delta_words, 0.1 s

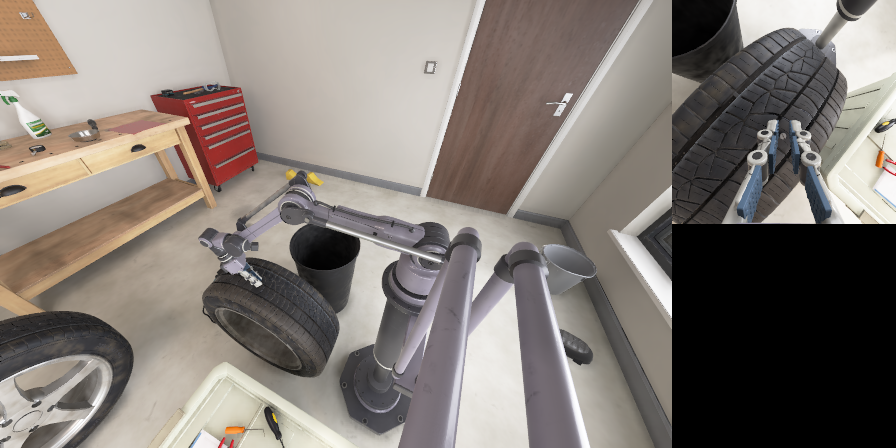R -297 703 507, 42 91 -2, 27 -15 -95, 13. Camera 1396, 0 64 76, 100 0 0

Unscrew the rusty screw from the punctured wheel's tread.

R right 2 down 1 tipnear 2 cw 18 tipleft 1
